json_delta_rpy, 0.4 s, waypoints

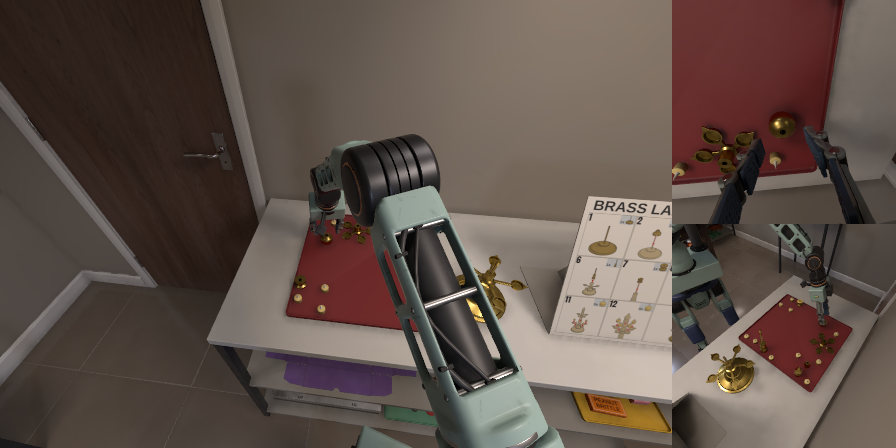R 581 439 73, 30 16 -94, -48 88 0, 59. Camera -4 166 727, 66 27 -70, 38 -93 0

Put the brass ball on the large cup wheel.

{"arm": {"position": {"x": -0.4, "y": 0.3, "z": -38.3}, "rotation": {"roll": 0.1, "pitch": -0.1, "yaw": 0.0}}}
